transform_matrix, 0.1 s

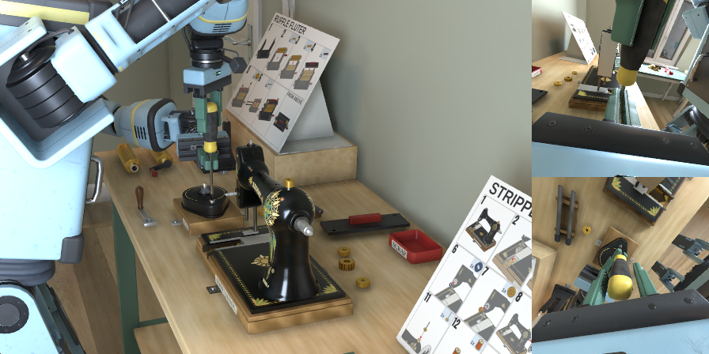R 341 54 229, 0 0 -100, -72 -69 0, 43. L 342 54 142, -9 -99 -7, -100 9 0, 6. Base. Camera -50 -1450 696, 30 89 -35, 95 -32 0
right matrix: 0.695 -0.719 -0.001 0.341 -0.719 -0.695 -0.002 0.054 0.001 0.003 -1.000 0.229; gripper: 0.043
left matrix: -0.006 -0.996 -0.089 0.342 -0.072 0.089 -0.993 0.054 0.997 0.001 -0.072 0.142; gripper: 0.006
base: 0.000 0.000 0.000

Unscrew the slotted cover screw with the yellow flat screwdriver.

right matrix: 0.686 -0.727 -0.005 0.341 -0.727 -0.686 -0.002 0.054 -0.002 0.005 -1.000 0.229
left matrix: -0.005 -0.996 -0.089 0.342 -0.072 0.089 -0.993 0.054 0.997 0.002 -0.072 0.142; gripper: 0.007
